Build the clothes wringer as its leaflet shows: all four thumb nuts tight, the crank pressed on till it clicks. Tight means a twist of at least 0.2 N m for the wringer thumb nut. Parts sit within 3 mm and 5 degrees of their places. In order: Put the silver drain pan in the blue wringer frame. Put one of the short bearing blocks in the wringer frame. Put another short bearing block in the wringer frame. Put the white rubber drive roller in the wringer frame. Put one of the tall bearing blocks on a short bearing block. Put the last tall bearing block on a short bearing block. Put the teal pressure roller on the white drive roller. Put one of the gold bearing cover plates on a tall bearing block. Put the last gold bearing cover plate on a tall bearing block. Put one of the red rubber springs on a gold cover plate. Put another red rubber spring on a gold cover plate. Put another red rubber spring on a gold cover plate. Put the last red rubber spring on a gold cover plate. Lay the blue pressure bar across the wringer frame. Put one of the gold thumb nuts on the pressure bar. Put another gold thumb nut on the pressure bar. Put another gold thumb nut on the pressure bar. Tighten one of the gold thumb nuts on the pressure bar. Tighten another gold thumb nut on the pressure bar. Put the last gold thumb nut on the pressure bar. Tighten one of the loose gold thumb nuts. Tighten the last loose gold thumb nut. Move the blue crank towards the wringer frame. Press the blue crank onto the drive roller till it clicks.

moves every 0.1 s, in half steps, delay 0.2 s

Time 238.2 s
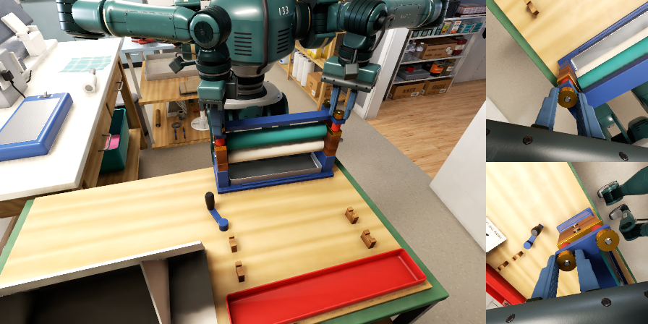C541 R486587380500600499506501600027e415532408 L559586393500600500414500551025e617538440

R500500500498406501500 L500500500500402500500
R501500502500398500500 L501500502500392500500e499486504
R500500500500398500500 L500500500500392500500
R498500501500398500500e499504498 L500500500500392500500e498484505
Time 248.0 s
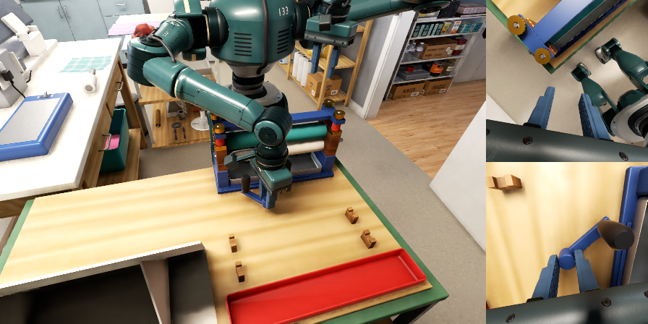C541 R521625361500600499454500589023e454552393 L553571423500600499423500564036e622529449

R581504533499470498500
R544502519499482498500
R515500507
hold
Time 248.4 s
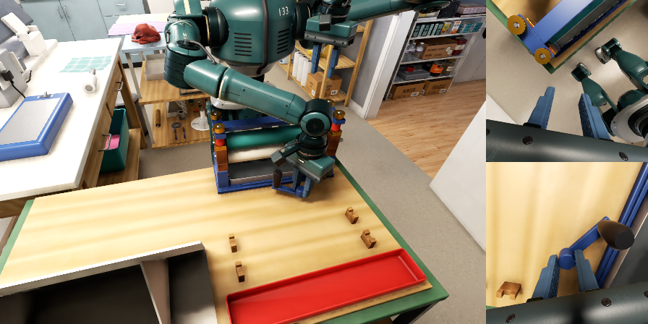C541 R539626368500600499435501576023e469554394 L553571423500600499423500564036e622529449

hold
hold
hold
R500516500
R500532500
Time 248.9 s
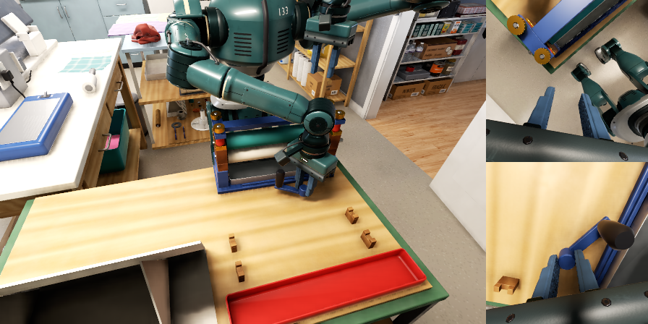C541 R539626369500600499434501575023e469554394 L553571423500600499423500564036e622529449

R500532500
R499522498
hold
R500504500
